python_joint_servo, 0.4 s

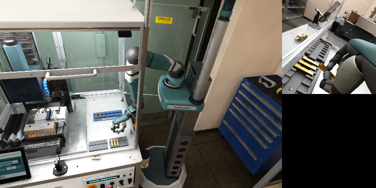R joints -30 57 135 -64 22, 418 238 1014, 12 33 -94, 96 20 19, 0, tips 18 35 106, 19 54 108, 6 45 63. Torso joints 901. Base. Camera 323 1013 1958, -4 -79 -62, -100 0 7
arm.servo_j([-0.525, 0.999, 2.365, -1.111, 0.392])
arm.gripper.move(0.000)
arm.move_thumb(0.018, 0.035, 0.106)
arm.move_index(0.019, 0.054, 0.108)
arm.move_middle(0.006, 0.045, 0.063)
torso.move(0.901)
base.move(0.000, 0.000, 0.000)

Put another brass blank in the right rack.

arm.servo_j([-0.625, 1.076, 2.305, -1.137, 0.516])
arm.move_thumb(0.019, 0.042, 0.103)
arm.move_index(0.020, 0.047, 0.104)
